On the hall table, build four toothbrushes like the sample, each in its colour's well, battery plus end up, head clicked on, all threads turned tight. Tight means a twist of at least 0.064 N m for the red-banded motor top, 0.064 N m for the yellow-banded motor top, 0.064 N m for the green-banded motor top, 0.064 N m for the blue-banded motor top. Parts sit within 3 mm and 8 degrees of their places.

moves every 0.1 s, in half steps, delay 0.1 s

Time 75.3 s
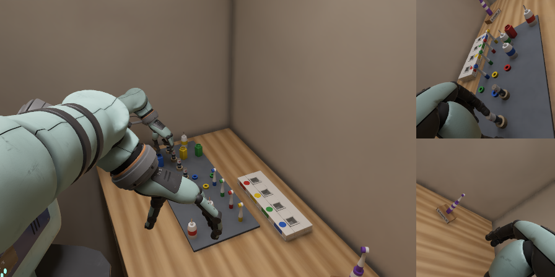C533 R489597338500600500599500490081t513490603i518589604m503590605e461530268 L458674499500600500404500529022t513485604i513437605m505464562e384626456

L487498506500464500500
L489498509500464500500
L489498509500464500500
L489498507500464498500
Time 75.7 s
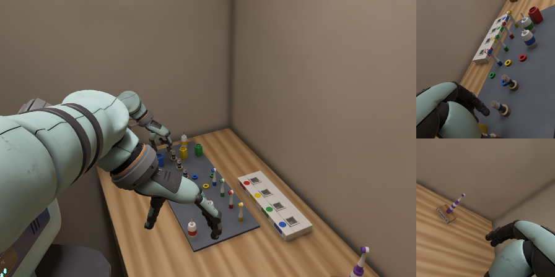C533 R489597338500600500599500490081t513490603i518589604m503590605e461530268 L455674501500600500400500502022t513485604i513437605m505464562e379626454

L489498507502464500500
L489500507500464500500
L489500507500464500500
L491500505500466500500e492510487
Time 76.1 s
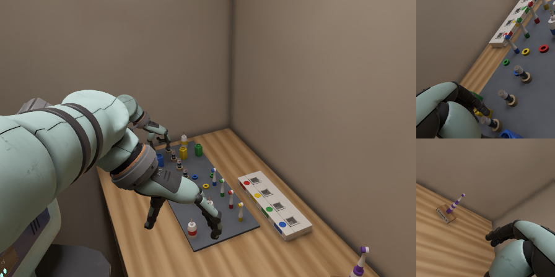C533 R489597338500600500599500490081t513490603i518589604m503590605e461530268 L453675503500600500403500474022t513485604i513437605m505464562e375627451

L493502505500472500500
L496506503502480500500
L496506500502488500500
L498502498500494500500
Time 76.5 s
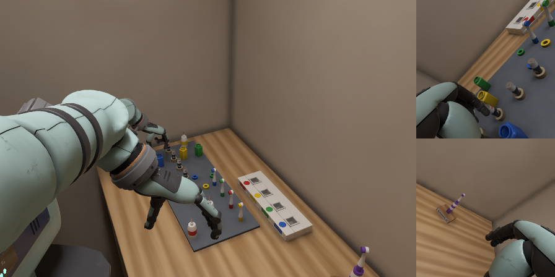C533 R489597338500600500599500490081t513490603i518589604m503590605e461530268 L452676504500600500410500456022t513485604i513437605m505464562e374629449

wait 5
L500498498
hold
hold
hold
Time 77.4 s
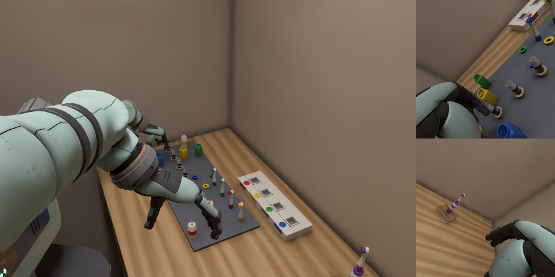C533 R489597338500600500599500490081t513490603i518589604m503590605e461530268 L452677504500600500411500455022t513485604i513437605m505464562e375629448

L500508498500494500500
L500520498500492500500
L498528498500494498500
L498532498t500497500i500503500
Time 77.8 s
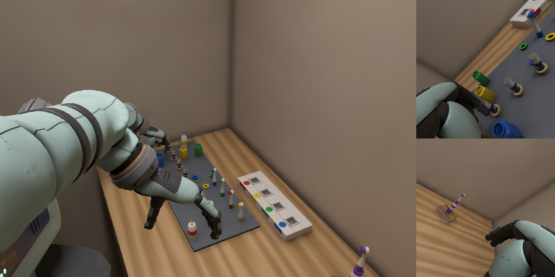C533 R489597338500600500599500490081t513490603i518589604m503590605e461530268 L452681504500600500413500451022t513485604i513437605m505464562e376632447

L498524498t500494500i500505500
L500514498
Lt500495500i500505500
L498498498t500496500i500505500
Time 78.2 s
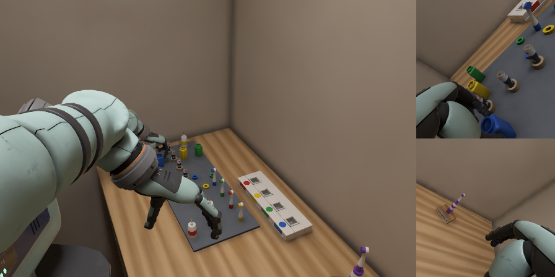C533 R489597338500600500599500490081t513490603i518589604m503590605e461530268 L453686504501600500413500451014t513479604i513441605m505464562e377634446

Lt500496500i500505500
Lt500496500i500503500
Lt500496499i500504499
Lt500492497i501509497m500500498
L500494500t501487496i502514496m500500497
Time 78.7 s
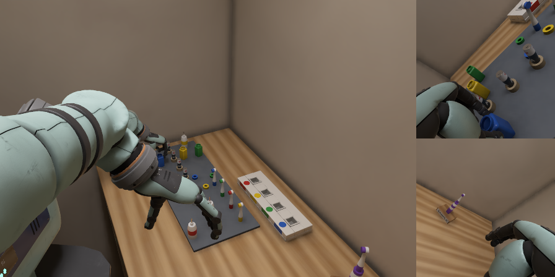C533 R489597338500600500599500490081t513490603i518589604m503590605e461530268 L452686504501600500413500451011t513477605i513444605m505464562e377634446

L500476498i502513496
L505454495m500500497
L520434482
L538424469500502500500m500500497
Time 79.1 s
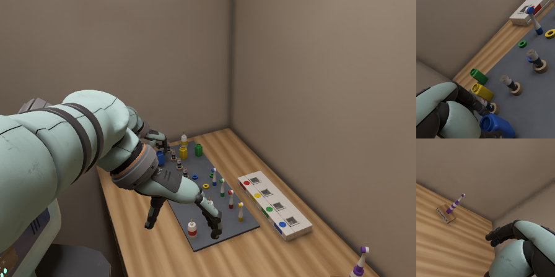C533 R489597338500600500599500490081t513490603i518589604m503590605e461530268 L454679503501600500413500451010t513477604i513445605m505463558e375630448

L558430455e515482524
L573444447500502500500e531494526
L582458442t501487496m500500498e543498528
L586468438500502500500e553500529
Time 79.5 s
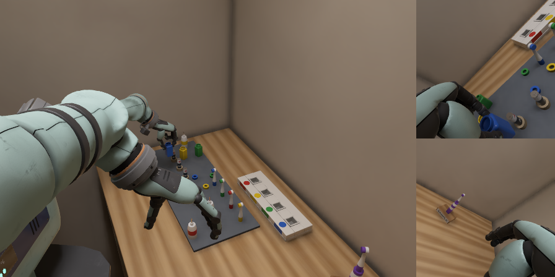C533 R489597337500600500599500490081t513490603i518589604m503590605e461530268 L467666493500600500412500452010t513477604i513445605m505463556e381627454

L587474436500504500500e561504528
L587480434m500499498
L587484434
L587488436498502498500
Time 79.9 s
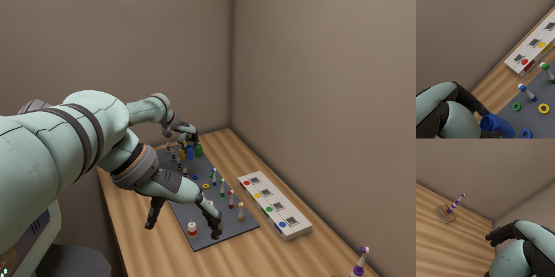C533 R489597338500600500599500490081t513490603i518589604m503590605e461530268 L487661479500600501412500453010t513476604i513445605m505463554e396628460

L587490436
L587492434e588514503
L585496434500502500500e591516495
L585496434500504500500e592516489
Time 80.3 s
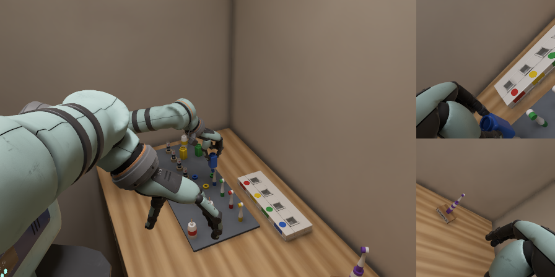C533 R489597338500600500599500490081t513490603i518589604m503590605e461530268 L507660465500600500411500454010t513476604i513445605m505462553e416630461

L587498436
L587500436498502498500
L585502436
L585504434500504498500
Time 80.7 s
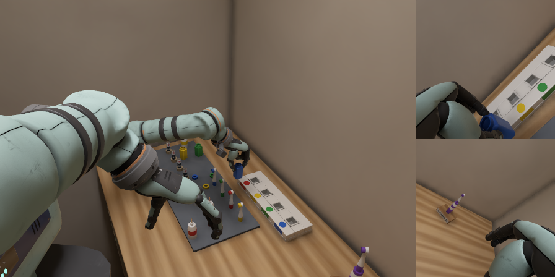C533 R489597338500600500599500490081t513490603i518589604m503590605e461530268 L526661452500600500410500455010t513476604i513445605m505462553e437634456

L585508434
L585512436
L582520438498502498500
L580528438
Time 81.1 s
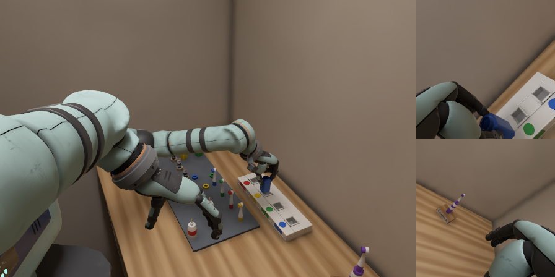C533 R489597338500600500599500490081t513490603i518589604m503590605e461530268 L546664438500600500410500457010t513476604i513445605m505462553e456635444

L567538446500502498500
L552546458500502498500
L529546475
L509538489
